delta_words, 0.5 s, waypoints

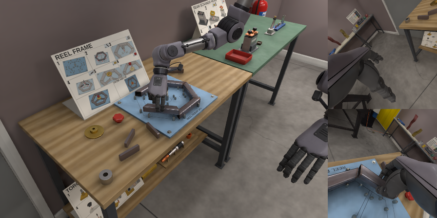R -5 630 821, 0 100 1, -16 0 -99, 24, tips 15 28 124, 22 66 125, 5 66 125, -12 43 56, -28 40 51. L 369 511 422, 0 100 0, 85 0 52, 96, tips 15 12 123, 26 -105 124, 5 -106 125, -16 -106 122, -40 -102 103. Base. Camera 1546, 0 62 79, 100 -1 0

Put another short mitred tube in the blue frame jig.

R right 1 down 21 away 2 tipaway 0 close 15t504535485i498480493m500483493r500500500l500500500 L right 0 B500500500
